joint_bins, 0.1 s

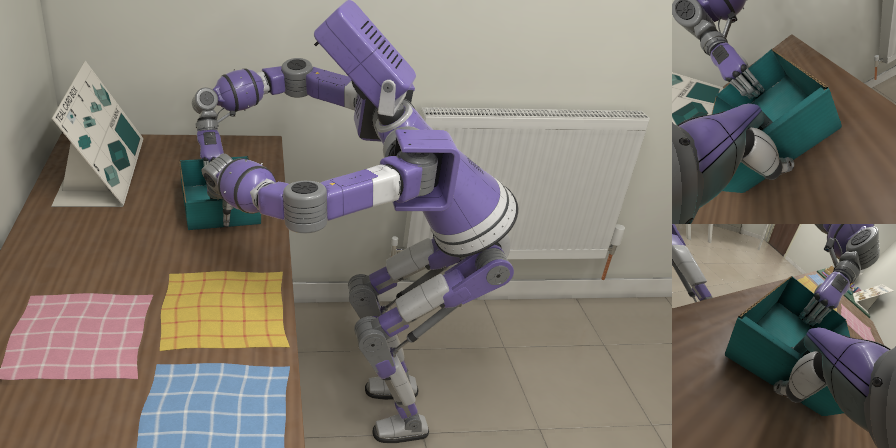R joints -50 139 76 66 134 -74 -83, 586 -190 26, 0 -2 -100, -16 99 -2, 6, tips 15 36 124, 21 57 125, 4 57 124, -12 57 122. L joints 126 35 -97 89 110 -54 -37, 552 37 20, 0 4 -100, -12 99 4, 7, tips 16 -36 124, 21 -58 125, 4 -58 124, -12 -57 121. Torso joints 267. Base. Camera 471 1662 1051, -11 -84 -54, -99 9 6

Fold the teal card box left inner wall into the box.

128 128 128 128 128 128 128 21 128 127 128 128 129 128 128 129 128 128 128 128 128 128 128 129 128 128 129 27 128 129 128 128 126 128 128 128 128 128 127 128 128 128 128 128
